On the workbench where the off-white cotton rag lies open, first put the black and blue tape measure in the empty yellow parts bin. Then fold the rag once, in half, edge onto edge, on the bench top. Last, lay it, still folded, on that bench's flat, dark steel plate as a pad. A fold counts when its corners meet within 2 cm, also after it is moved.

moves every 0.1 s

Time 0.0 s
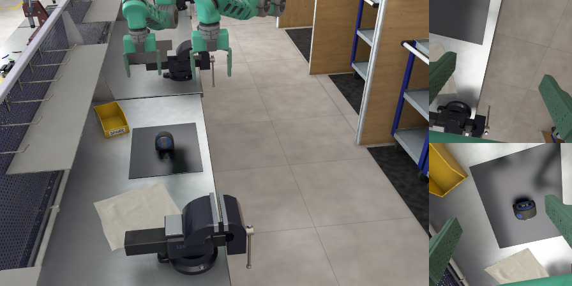C534 R428666613500600500600500509104e443638699 L492648566500600500600500509104e534612646

L500500500500500500496
R506502500498495500500 L507499500499505500500
R515506499496488500496 L519498500499514500490
R527511498493479501500 L535497500498524499500
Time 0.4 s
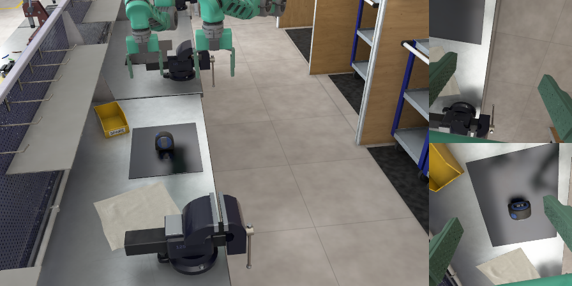C534 R432667613500600497598500519100e443641700 L496648566500600499600500498099e536612647

R537514497491471502497 L547496500497534499485
R542516497489466503500 L554495500496539498500
R544517497489464504497 L556494501496542498493
R541516497489464505500 L552495500497543497500
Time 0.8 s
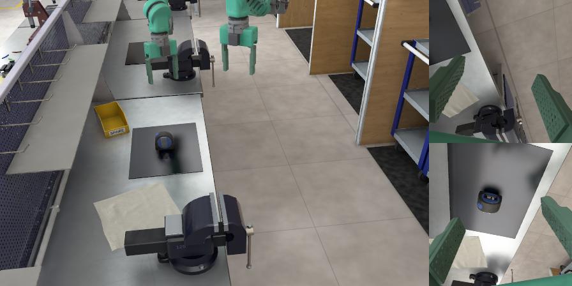C534 R448673612500598483580510559095e437649708 L517646567500600493585497448081e544613655

R537514497490464507500 L546495500497543497491
R532512498491464508500 L540496500497543496500
R528510498492465509495 L537496500497542496491
R526509498493465510500 L534497500498543496500
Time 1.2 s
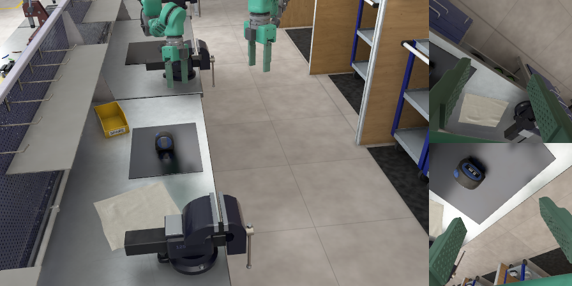C534 R460678611501596471542526587090e428650712 L532644567500599489543491410067e550618658

R524509498494465512497 L532497500498543495491
R523509499494466513500 L529497500498542495500
R522509499494466513500e488498498 L528497500498542495491e507519497
R523508499494466514500e491497498 L529497500498543495500e507519496
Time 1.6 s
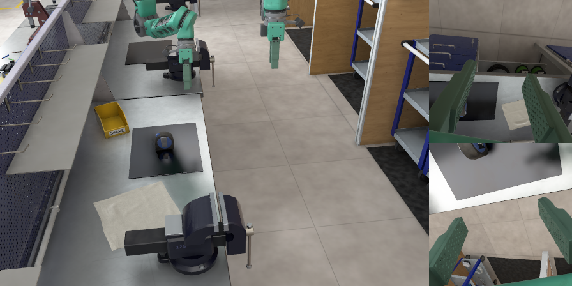C534 R469682611500593463493537593087e421649710 L544643567499599487488487402054e553622659

R523508498495466515495 L529498499497543495491e508512499
R523507498494467515500e492497492 L529497500497543494500e508504503
R523508499495467516497 L529498500498543494491e508503503
R522508499495468517500 L528497500498542494500e508502502
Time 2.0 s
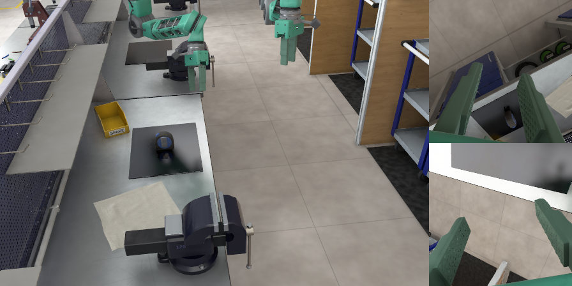C534 R478685610498590456446536576080e416648706 L555642567498599485435487425040e557625660

R523508498495468518497 L529496500497542494491e508501502
R522509498495468518500 L529498500497542494500e508503502
R522508499495468519500e499513484 L529498501497543493492
R522508499495469519500 L528497500497542493500
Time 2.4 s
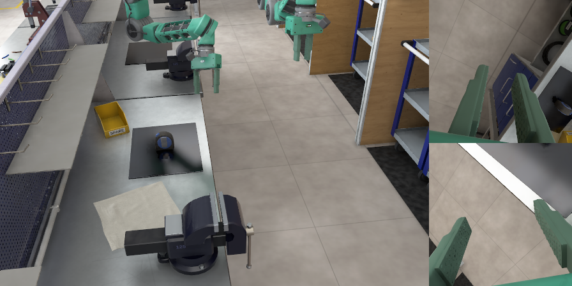C534 R486688610497586449412522542077e414649700 L566641568497598482404492472028e560626660

R522507499496470520497e501508490 L529497500496541493495e508501501
R519505499497474518500e504503486 L524496500497536494500e507502499
R515505499498480515500 L519498500497528495500e505503499
R510504500498488509500e504502494 L511499500498518497500e504502499
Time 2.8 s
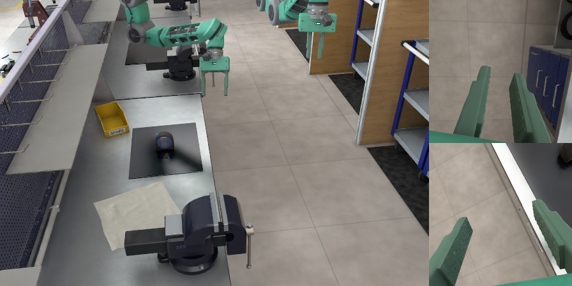C534 R493690609495582444401501511074e416652694 L575640568496598479401499516024e563626660

Le502502499
L501500500500502499500
R499500500500500500500
hold
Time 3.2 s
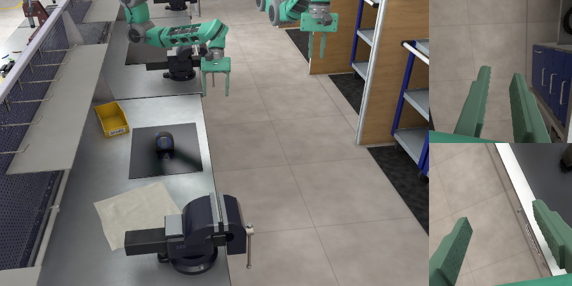C534 R494690610495582443400500508074e416652693 L576639568496598479402500520024e563627660

hold
B500500499
B502501494
B506502484
B510503472
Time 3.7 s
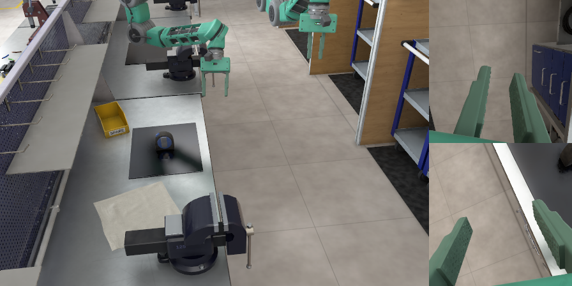C534 R493691609494582443400500510074e417652694 L575640567496598479402500521024e563627658

B514503461
R500500499 B517504451
B520505443
B523505435
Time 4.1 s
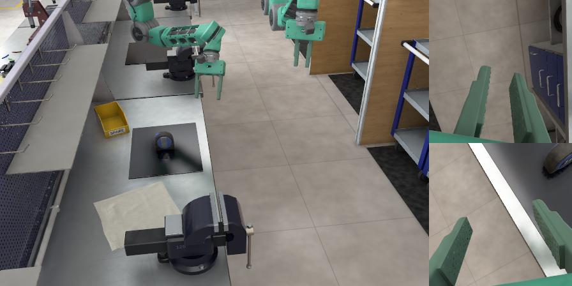C534 R484691603486582444403500524074e421652698 L559640549493598480406500535024e561626643

B525505429
B527506424
B528506420
L500500500 B528506419
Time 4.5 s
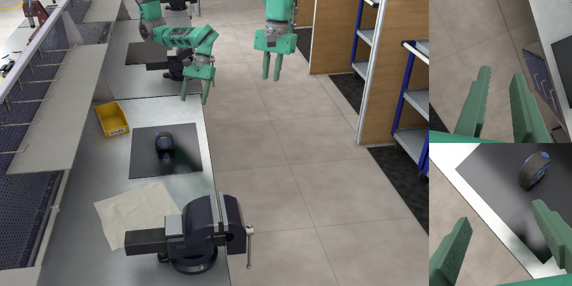C534 R470691597474582449411500545074e429652704 L531639528489598482416500555024e553626619

B528506419
B528506422
B527506424
B525506429
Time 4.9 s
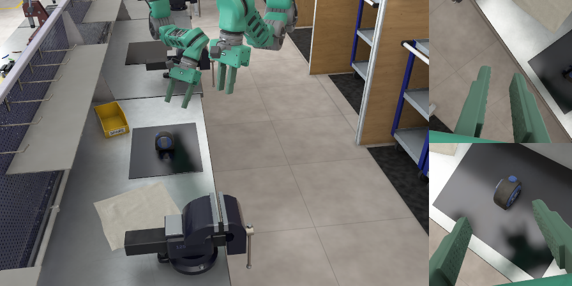C534 R455691595464582455422500562074e438652708 L501640515486598485430500571024e539626596

B522505437
B519505445
B516504453
B513503462
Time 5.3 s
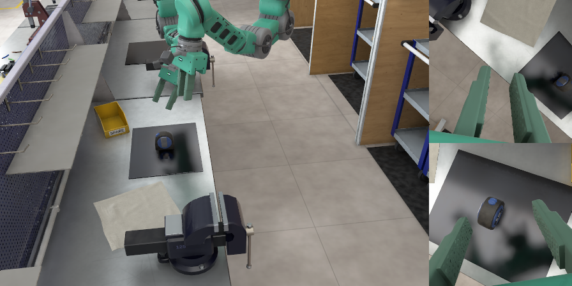C534 R441690595456582463435500576074e446652709 L470640508483598488445500583024e526626582

B510502474
B506502485
hold
hold
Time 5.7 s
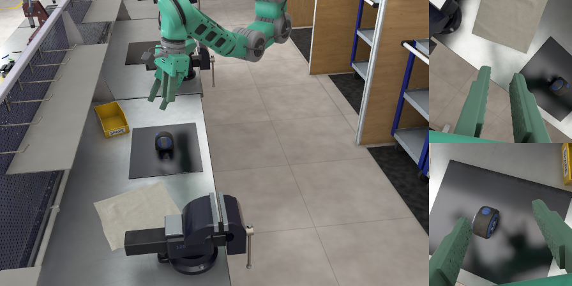C534 R437690596454582465440500580074e448652709 L461639507482598489449500586024e521626578

hold
hold
hold
R508503498500504500500
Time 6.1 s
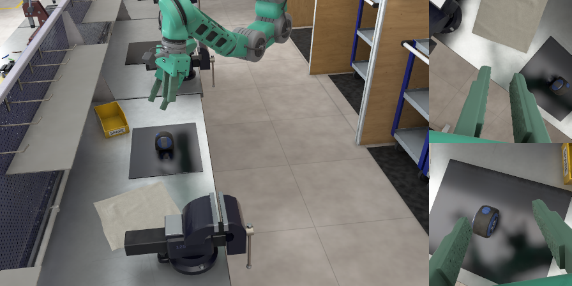C534 R438691596454582466440500580074e448652709 L462640507482598489449500586024e522627578

R517507495500509499500
R528512490500514499500
R535515488501518499500
R540518487501521499500
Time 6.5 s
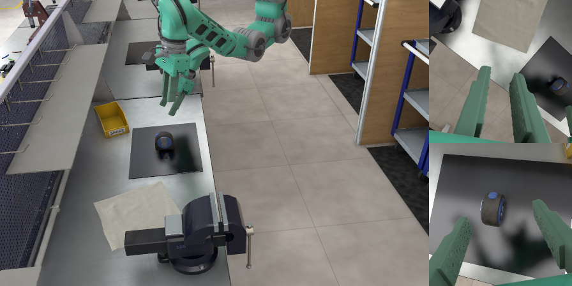C534 R449695592449582476457500590074e448655698 L461640507482598489449500586024e522627578

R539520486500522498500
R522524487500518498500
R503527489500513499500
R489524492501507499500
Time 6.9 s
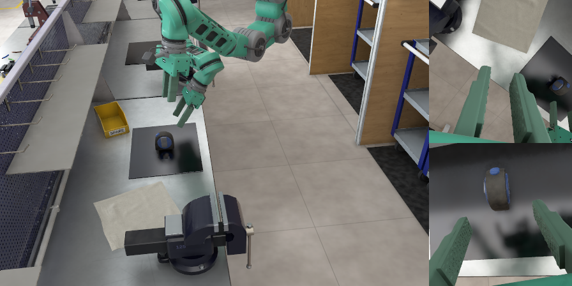C534 R456705588446583488478500598074e453658683 L462640507482598489449501586024e522627578

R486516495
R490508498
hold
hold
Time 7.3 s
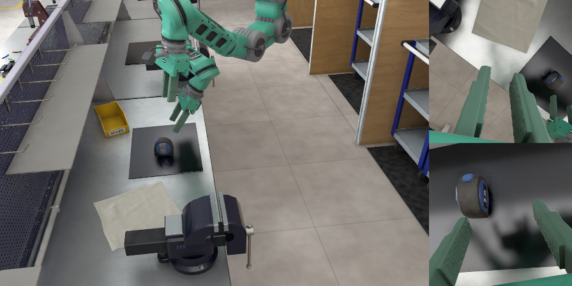C534 R452708587446584489479500598074e454658682 L462640507482598489449500586024e522627578

hold
hold
R500499489499501500500
R500499477499502500500
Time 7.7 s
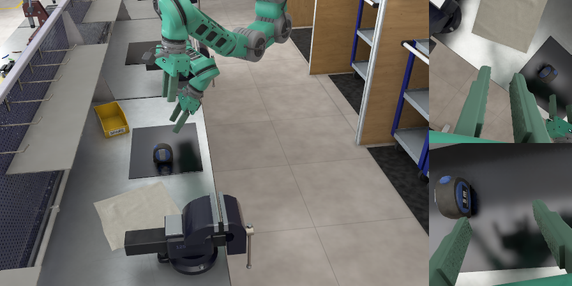C534 R452708585446584489480500598074e454658682 L461640507482598489449500586024e522627578

R500499464499503500500
R500499459500504500500
R500500464500504500500
R500499472500503500500
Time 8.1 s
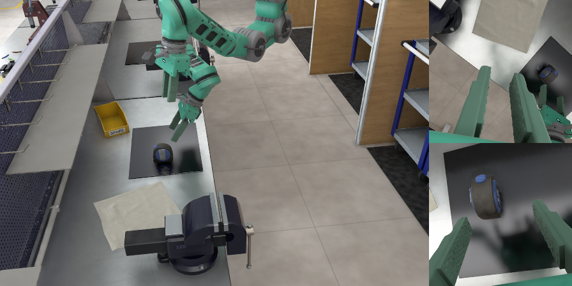C534 R453708570445583492485500599074e458657667 L462639507482598489449501586024e522627578

R500500485
hold
hold
hold
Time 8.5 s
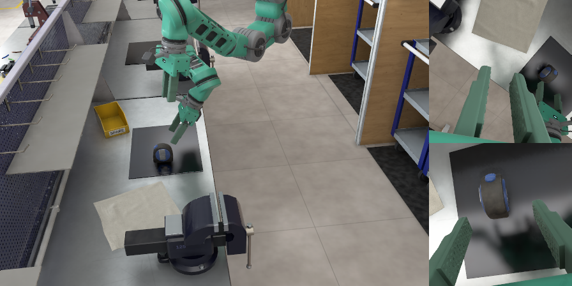C534 R453708568445583492486500599074e460656663 L462640507482598489449500586024e522627578

hold
R495508497500503500500
R490517494500506500500
R485524492500507500500
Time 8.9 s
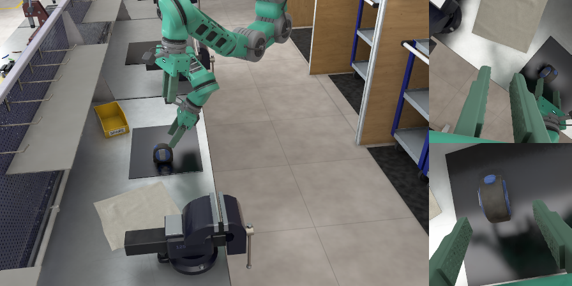C534 R450712566445583495491500600074e460657661 L462640507482598489449500586024e522627578

R484526492500507500500
R483526495
R484524497500502500500
R486522499
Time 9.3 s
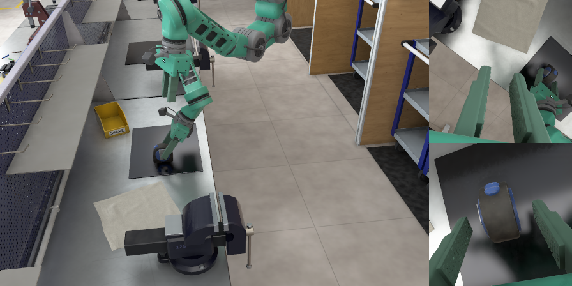C534 R444722564445583498496500600074e459657657 L462640507482598489449500586024e522627578

R488519500
R493511500
R497505500
hold
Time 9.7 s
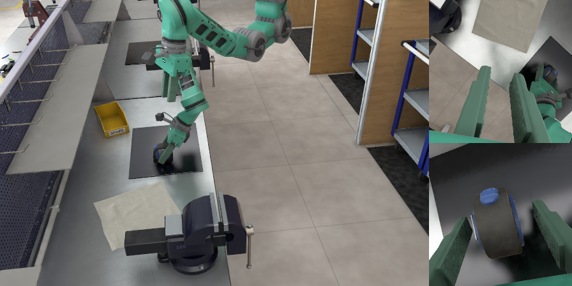C534 R441726564445583498496500600074e458658657 L462640507482598489449500586024e522627578

R500500500
hold
R500499500500500500460
R500500500500500500460
R500500500500500500460
hold
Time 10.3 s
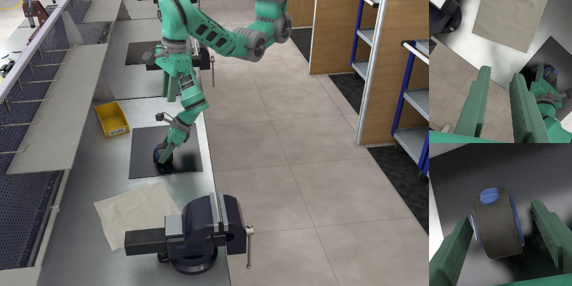C534 R441726564445583498496500600068e458658657 L462640507482598489449500586024e522627578

R500500500500500500460
R500500500500500500460
R500500500500500500460
R500500500500500500460
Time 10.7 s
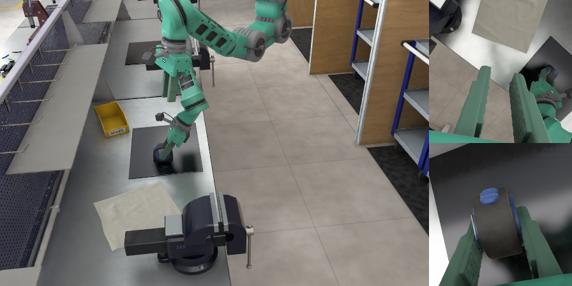C534 R441726564445583498496500600038e458658657 L462640507482598489449500586024e522627578

R500500500500500500462
hold
hold
hold
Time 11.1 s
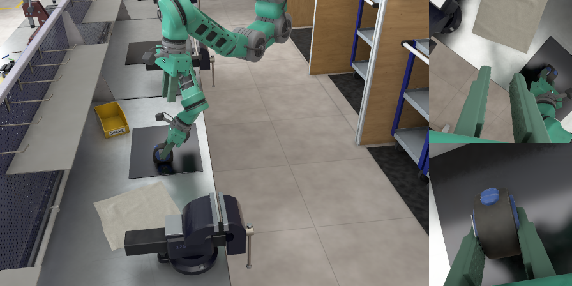C534 R441726564445583498496500600031e458658657 L462640507482598489449500586024e522627578

R500494500
R500483500500501500500
R493475505500503500500
R481473515500506500500
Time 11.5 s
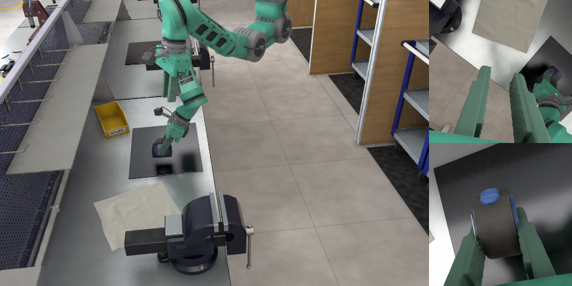C534 R440719565445584499498500600031e458657658 L462639507482598489449500586024e522627578

R467480527501510500500
R458486534500513500500
R454492537500514500500
R453494538500514501500
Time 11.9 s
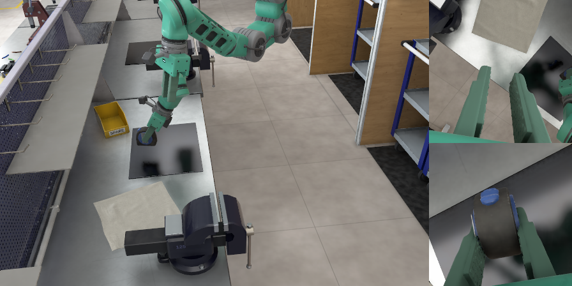C534 R424715578446584508515500599031e454658666 L462640507482598489449500586024e522627578

R453496539501514501500
R453497539501514501500
R454498538500515501500
R456499537500514501500
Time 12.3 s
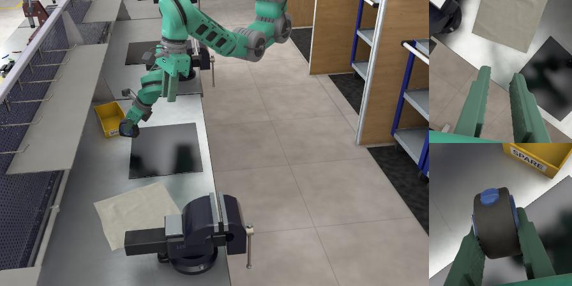C534 R406714593448584518533500594031e452659674 L462640507482598489449500586024e522627578

R462499532500512500500
R471499525501509500500
R481498515500506501500
hold
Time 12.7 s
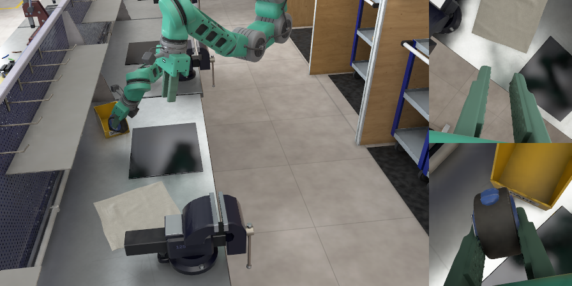C534 R395714601451584524544500590031e452659677 L462640507482598489449500586024e522627578

hold
R500500500
hold
R499500501501499500500
R497499505501492500500
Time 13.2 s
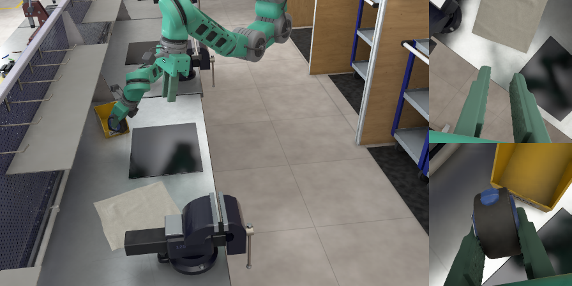C534 R395714602450583524544500590031e452659677 L462640507482598489449500586024e522627578

R493499510500483500500
R491500516500475500500
R489501519500471500500
R489500521500470500500
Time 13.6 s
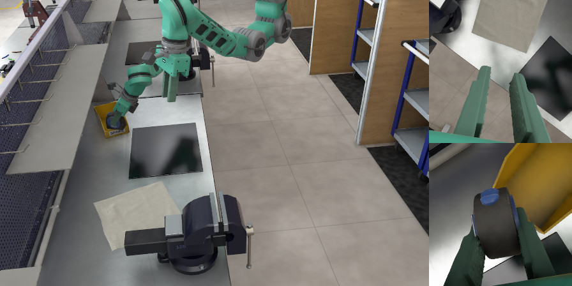C534 R392714607446584509516499599031e456659690 L462640507482598489449500586024e522627578

R488500522500470500500
R487501526500471500500
R485502528500473501500
R486508528499478501500
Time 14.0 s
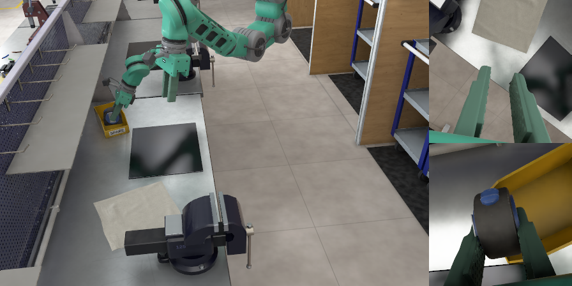C534 R387715616447584488477499597031e467656706 L462640507482598489449500586024e522626578

R488516524499484501500
R492522516500491501500
R496523508
R499519503500499500500
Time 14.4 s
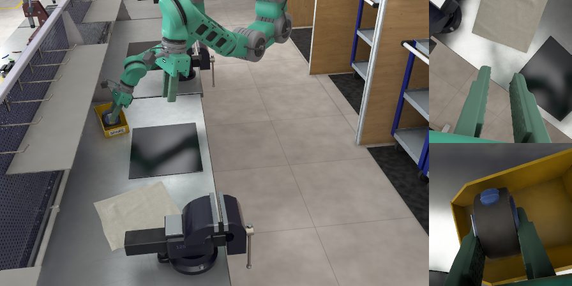C534 R383722623449583480462500593031e474654708 L462640507482598489449500586024e522627578

R500515501500500500511
R500508500
hold
hold
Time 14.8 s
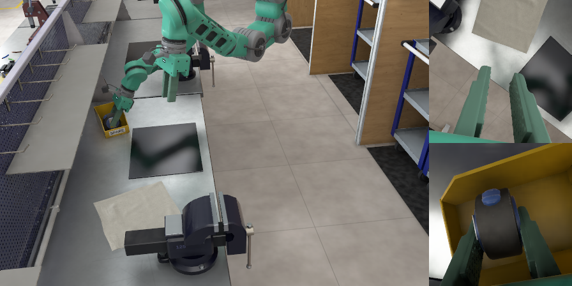C534 R383726623449583479462500593040e474655708 L462640507482598489449500586024e522627578

hold
hold
hold
hold
R506490502 L494505492500496501500
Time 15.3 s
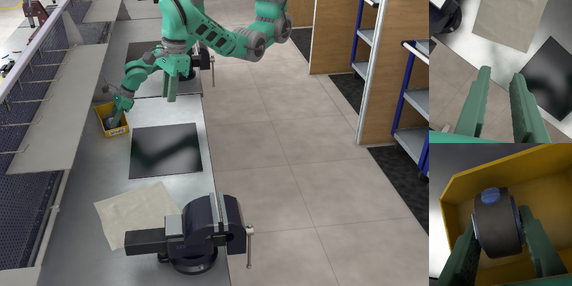C534 R383726624449583480462500593042e474654708 L461640507482598489449500586024e522627578

R513478505499500499500 L487510484499491502500
R521465508 L478517473498484503500
R525458509 L473521466497480503500
R525454499500501500500e496493524 L470524461497478503500e487508487
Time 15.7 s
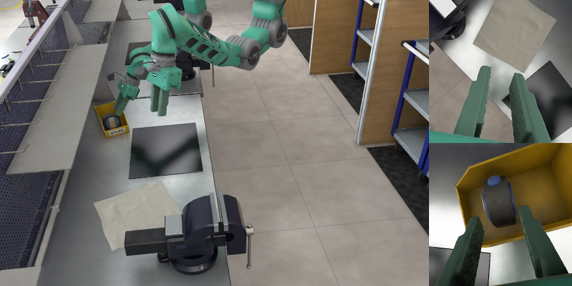C534 R391712627449584479462501593042e477650716 L453647496482597483432500573024e516631572

R522455486500503501500 L470524461497477503500
R515461467500505501500e483504505 L474521466497480503500e482507483
R509466453500506501500 L478515472497484503500
R505471444501507500500 L487509483497491502500
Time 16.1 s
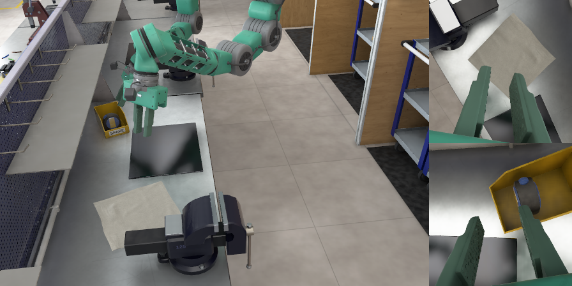C534 R397698614447583482468500595042e467651716 L444654484484596476416500555024e510632566

R505472441500507500500
R506472444500506501500
R506472445500506501500 L501500500
R505472444500507501500
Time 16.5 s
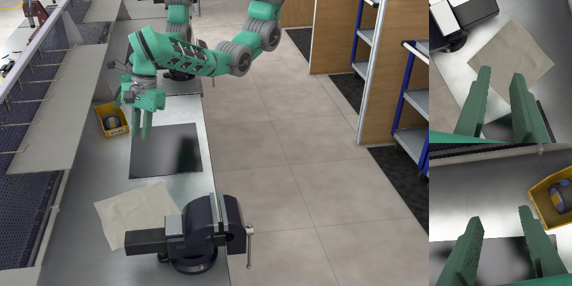C534 R400687592444582487477500597042e456656693 L443655483484595474415500553024e509633565

R504471444499507501500
R505472445499506501500
R505472446500506501500
R505472444500506501500
